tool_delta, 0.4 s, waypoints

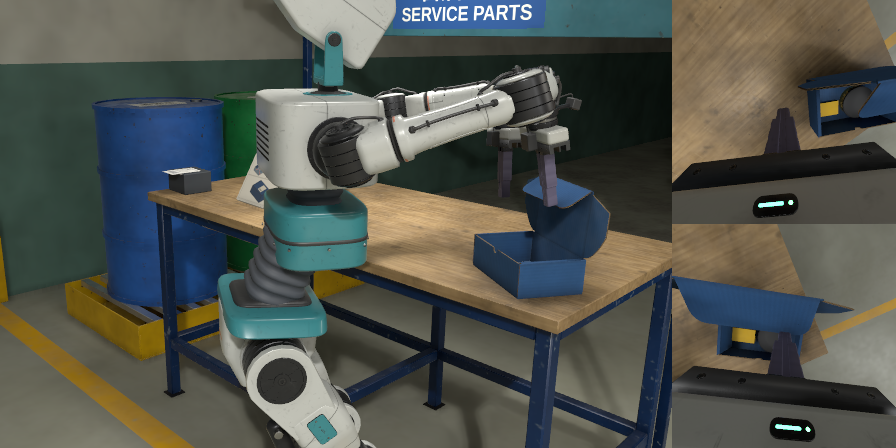R 473 338 1460, 20 98 4, 21 0 -98, 0. L 438 382 1728, 2 99 -10, 21 -10 -97, 0. Base. Camera 542, 0 26 96, 100 -1 0

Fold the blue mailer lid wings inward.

R511500517500500500503 L500500500500500500501
